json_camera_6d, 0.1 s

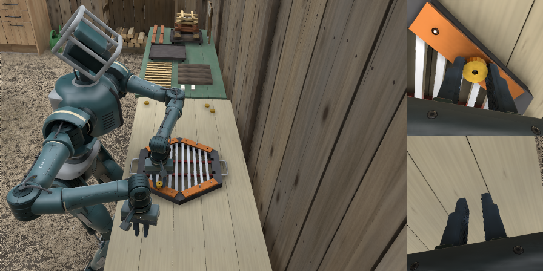R -202 316 1065, -8 80 59, -99 -13 5, 18. L -186 203 1370, -7 81 59, -99 -1 -11, 28. Base. Camera 1037, 7 -81 -59
{"right": {"position": [-0.202, 0.316, 1.065], "rotation": [-0.114, 0.584, -0.804, -0.991, -0.129, 0.046], "gripper": 0.018}, "left": {"position": [-0.186, 0.203, 1.370], "rotation": [0.077, 0.592, -0.802, -0.994, -0.015, -0.106], "gripper": 0.028}, "base": [0.000, 0.000, 0.000]}

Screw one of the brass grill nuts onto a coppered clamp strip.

{"right": {"position": [-0.202, 0.316, 1.065], "rotation": [-0.113, 0.584, -0.804, -0.991, -0.130, 0.046], "gripper": 0.018}, "left": {"position": [-0.185, 0.203, 1.371], "rotation": [-0.367, 0.527, -0.767, -0.927, -0.273, 0.256], "gripper": 0.001}, "base": [0.000, 0.000, 0.000]}
